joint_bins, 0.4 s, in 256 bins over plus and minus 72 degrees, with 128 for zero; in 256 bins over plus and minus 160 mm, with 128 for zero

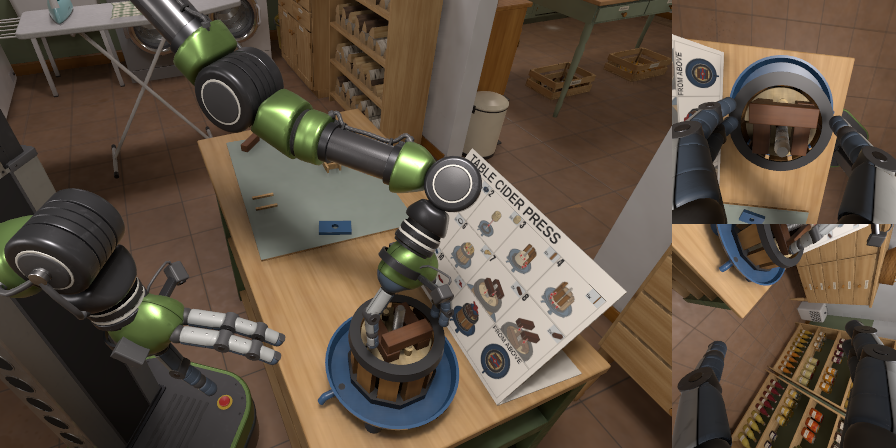R joints -8 -17 133 0 -106 0, 458 -171 295, 76 10 -64, 63 9 77, 126, tips 0 -75 146, 12 74 147, -12 74 147. L joints -12 41 45 38 -103 49, 653 6 203, 13 -18 -98, -79 -61 0, 103, tips 0 61 146, 12 -60 147, -12 -59 147. Torso joints 822. Base. Camera 639 -407 773, -18 72 -67, 97 25 1

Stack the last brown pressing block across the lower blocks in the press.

128 128 128 128 128 128 255 128 128 128 128 128 128 128 128 128 134 107 169 134 123 157 210 128 128 128 128 128 128 128 128 128 128 128 128 128
